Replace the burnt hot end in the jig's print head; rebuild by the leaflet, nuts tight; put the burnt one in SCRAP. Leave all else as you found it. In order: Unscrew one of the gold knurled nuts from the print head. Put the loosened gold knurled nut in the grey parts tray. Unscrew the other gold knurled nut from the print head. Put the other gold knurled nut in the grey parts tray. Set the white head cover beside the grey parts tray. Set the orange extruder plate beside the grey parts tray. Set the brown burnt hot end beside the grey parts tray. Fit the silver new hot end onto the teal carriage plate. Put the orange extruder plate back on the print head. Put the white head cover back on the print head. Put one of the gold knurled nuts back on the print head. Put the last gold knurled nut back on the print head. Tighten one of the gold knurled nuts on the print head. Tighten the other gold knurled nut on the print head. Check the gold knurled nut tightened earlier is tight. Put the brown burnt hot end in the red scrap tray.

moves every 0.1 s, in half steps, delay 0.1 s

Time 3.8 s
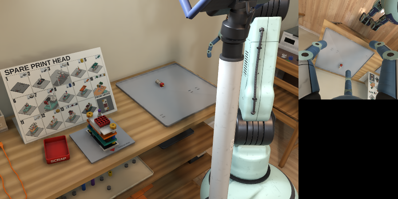C535 R585636530500600500419500441113t500434647i555532647m445532647e579552446

R401500454499512501500t500507500i491495500m509495500
R401500454499512501500t500508500i496498500m504498500
R401500454500512503500t500508500i496498500m504498500
R403500456500510503500t500505500i499500500m501500500
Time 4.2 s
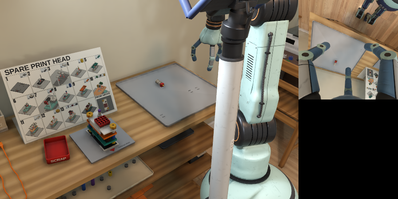C535 R563636520501600500414501448093t500442647i546526647m454526647e579551437

R403500456499510501500t500508500i483490498m517490498
R401500457499512501500t500501500i499499500m501499500
R398500454500512503500t500505499i494496499m506496499
R403500456500510503500t500500499i507504500m493504500
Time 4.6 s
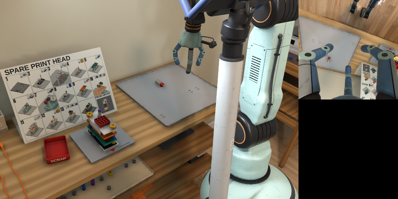C535 R542636509501600501410501456074t500450647i537521646m463521646e581550435

R400500456497512503500t500500499i505503500
R401500457497512503500t500498500
R400500456499512501500
R398500454499512501500t500500501
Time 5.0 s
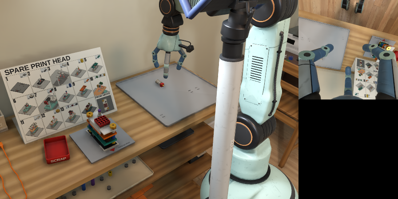C535 R521635499501600500407501464083t500450646i543525646m457525646e579551439

R400500456500510503500
R401500457500510503500
R400500456499512501500
R400502456499512501500
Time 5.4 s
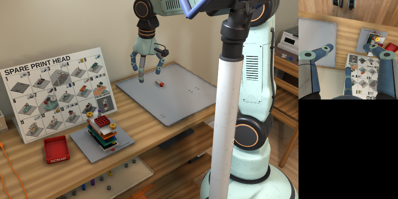C535 R499635489501600501404501472084t500450647i544525647m457525646e571553444

R401504457499510501500
R403512456500510503500
R408526459500510503500
R425548467499508501500
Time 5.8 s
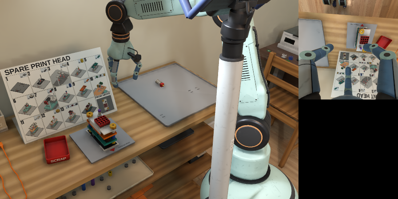C535 R477636478501600501402501480084t500450647i544525647m457525646e557557448

R442570476499506501500
R466578486499504501500
R484576493
R494556497
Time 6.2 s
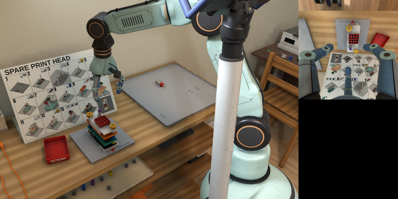C535 R465650472501600500401501485084t500450647i544525647m457525646e545563449

R499534501500500503500
R501516501
hold
R500500500
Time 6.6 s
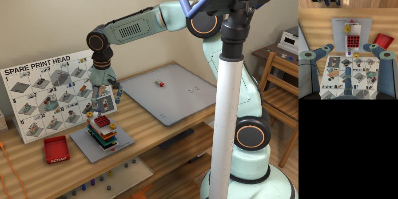C535 R464658472500600500401500485084t500450647i544525647m457525646e543565450

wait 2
Rt500511500i491495500m509495500
Rt500529500i482490502m517490502
Rt500524503i486492504m513492504
Rt500524501i486492503m513492503
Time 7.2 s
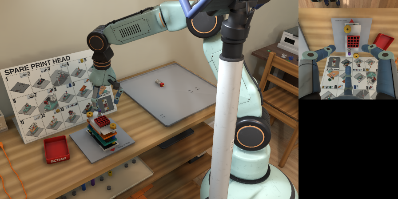C535 R464658472500600500401500485067t500461647i537521647m463521647e543565450

Rt500518499i483490500m516491501
Ri481489497m519489498
Rt500507498i484491497m517491497
hold
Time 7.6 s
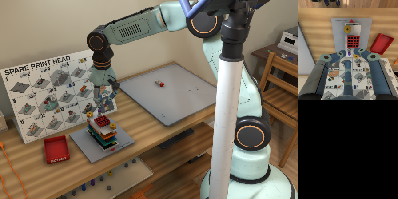C535 R464658472500600500401500485020t500488648i518510649m481511650e543565450

hold
Rm502499499
hold
hold
R499500501500504500500
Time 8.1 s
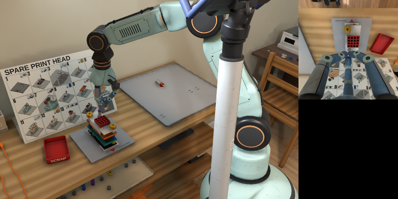C535 R464658472500600500401500485004t500490647i509505647m492505647e543565450

R496502501500510500500
R494504503500518500500
R492504503500528500500
R489504503500538500500
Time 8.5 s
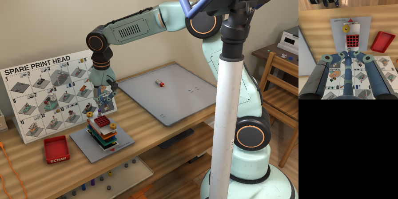C535 R463659472500600500400500493004t500490647i508505647m492505647e542565450

R487506504500546500500
R483508506500556500500
R480510508500568500500
R477510508501578501500
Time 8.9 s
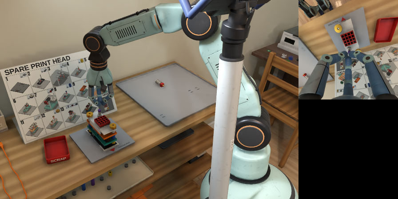C535 R461660473500600500404500527004t500490647i508505647m492505647e539567451

R475512508501584501500
R475512508500586500500
R476514510500588500500
R476512510501582501500
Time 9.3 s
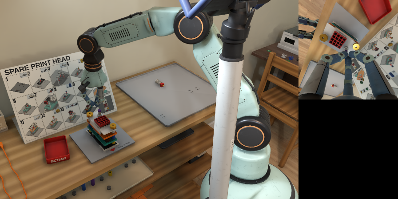C535 R456662475500600500431500573004t500490647i508505647m492505647e534571453

R479510507501572501500
R482508507501562501500
R486510506500552500500
R490522504500538500500
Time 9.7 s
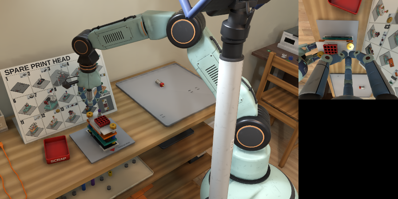C535 R450665477500600500489500599004t500490647i508505647m492505647e530575454

R493536501500522500500
R496540501500510503500
R499536501
R500528500500500500500
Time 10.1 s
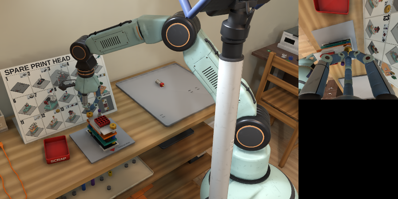C535 R449671477500600500509500600004t500490647i508505647m492505647e527578455

R501520499
R501512499i501500500
hold
hold
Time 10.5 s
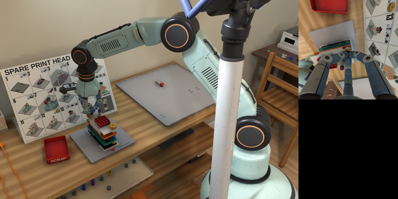C535 R449675478499600500509500600003t500490646i508505646m492505646e526579455

R500512500500454500500
R500512500500406500500
R501512499500388497500
R501512499500386497500
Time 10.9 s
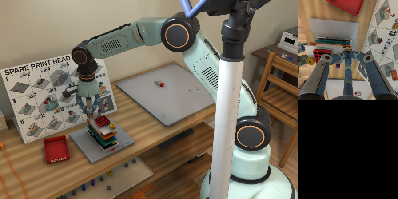C535 R449675477499600500476500597003t500491646i508505646m492505646e526578455

R500512500499388499500t500499501m499500501
R501512501499390499500i501499501
R501512501501388499500
R501512501501386499500
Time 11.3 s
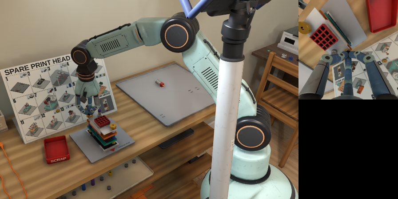C535 R448675477499600500408500538003t500491646i508505646m492505646e526579455

R501512501499388499500i501499501
R503512503499388499500t500498501
R503512503501388499500i502499501
R500514503501388499500
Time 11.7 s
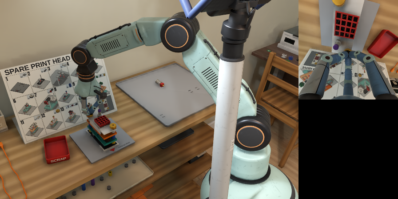C535 R449675477499600499410499457002t500491646i508506646m492505646e526579455

R500514503501386499500t500498502i502498501m498501501
R501514504501388499500
R501514504500388500500
R499512504500398500500t500497501i502497501
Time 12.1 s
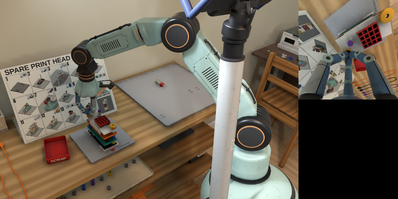C535 R449674477500600500472500404002t500492646i508506646m492505646e526579455

R499502504501434499500t500496501m497500501
R497494503501482499500i502496501
R499492501500540500500t500497501
R500494500500588500500t500501500i500500499m501500500
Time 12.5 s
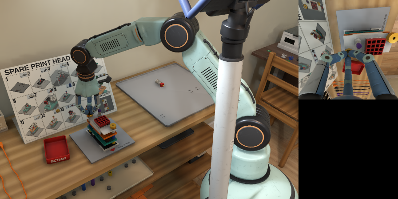C535 R449674478500600500504500400006t500488647i510503647m490505647e526579455

R501498499500606500500t500502499i499501499
R500500500500610500500i499502499
R500500500500610500500
R500500500500610500500
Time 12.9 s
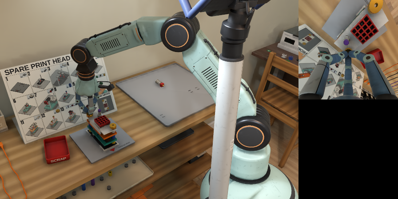C535 R449673477500600500432500426004t500490647i509504646m491505647e526578455

R500500500500612500500
R500500500500610500500
R500500500500608500500
R500500500500610500500
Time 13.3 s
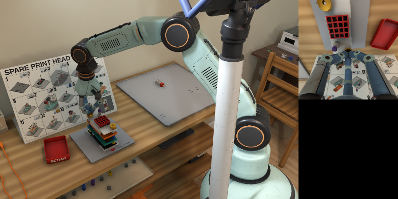C535 R449673477500600500400500502004t500490646i509505646m491505647e526578455

R500500500500610500500
R500500500500610500500
R500500500500608500500
R500500500500610500500
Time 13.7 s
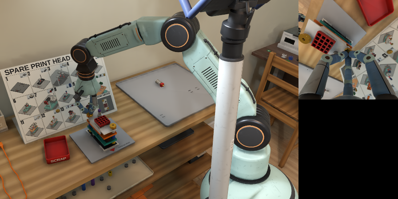C535 R449673477500600500434500575004t500490646i509505646m491505647e526578455

R500500500500610500500
R500502500500604500500
R500510500500564500500
R500518500500514500500
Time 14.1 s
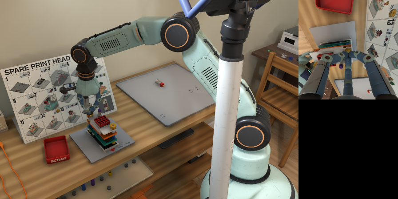C535 R449674477500600499505501600004t500490646i509505646m491505647e526578455

R500514500500456500500
R500512500500412500500
R499512499500392500500
R500512500500388500500
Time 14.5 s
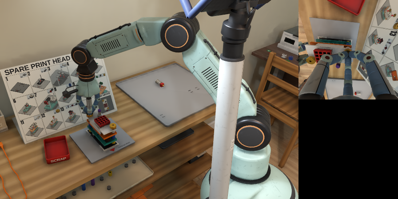C535 R449674477500600500476500597003t500491646i509505646m492504646e526579455

R500512500500388500500i500500501
R500512500500388500500t500499501
R500512500500388497500i499500501
R500512500500388497500
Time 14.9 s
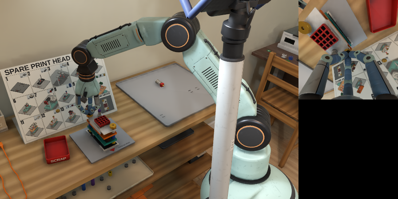C535 R449674477499600500408499538003t500491646i508505646m492504646e526578455

R501512501499386499500m500502501
R501512501500388500500
R500512503501388499500
R500512503501388499500t500498501i501499501
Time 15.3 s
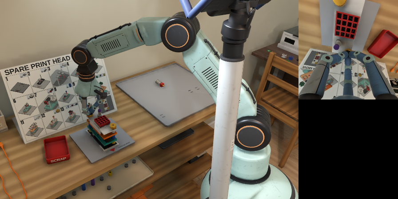C535 R449674477499600500410499457003t500491646i508506647m492504647e526578455

R500512503501386499500
R500512503500388500500
R500512503500386500500
R500512503501396499500i501498500m499503500
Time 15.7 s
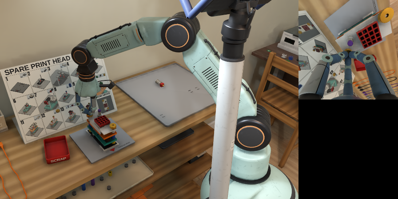C535 R449674477499600499471499404003t500491647i508506647m492504647e526578455

R499512501501432499500t500498501
Ri502497500
R499512501
Rt500497501
